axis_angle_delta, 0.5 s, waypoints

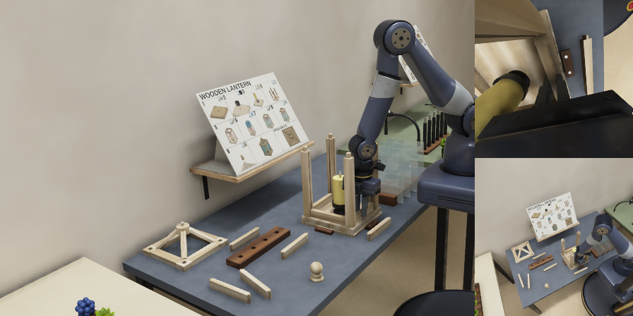R 303 258 771, 4 0 -100, -100 0 -4, 13. Base. Camera -384 1561 1462, 65 -70 -31, -75 -65 -9

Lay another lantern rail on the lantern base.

position: 0.1 0.0 -0.2; rotation: -0.56 -0.83 0.00 0.4; gripper: 2.6
base: 0.0 0.0 0.0
